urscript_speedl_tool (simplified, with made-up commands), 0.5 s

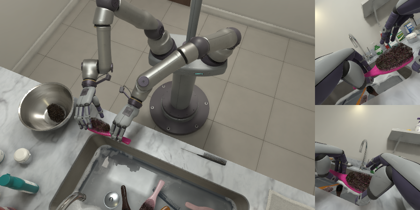R -283 986 415, 24 68 -69, -31 -62 -72, 98, tips 17 -6 137, 28 109 138, 6 109 138, -17 109 134. L -187 1010 357, -31 82 -48, 35 56 75, 18, tips 17 -35 136, 24 -68 138, 5 -69 137, -13 -69 134. Camera 1371, -1 90 45, 100 1 0

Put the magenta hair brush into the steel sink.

right: speedl(in_tool([-0.010, -0.001, 0.059, 0.00, 0.00, 0.00]), a=5)
right: rq_move(17)
right: set_thumb([0.000, 0.000, 0.000])
right: set_index([0.000, 0.000, 0.000])
right: set_middle([0.000, 0.000, 0.000])
right: set_ring([0.000, 0.000, 0.000])
left: speedl(in_tool([0.000, 0.000, 0.000, 0.00, 0.00, 0.00]), a=5)
left: rq_move(248)
left: set_thumb([0.000, 0.000, 0.000])
left: set_index([0.000, 0.000, 0.000])
left: set_middle([0.000, 0.000, 0.000])
left: set_ring([0.000, 0.000, 0.000])
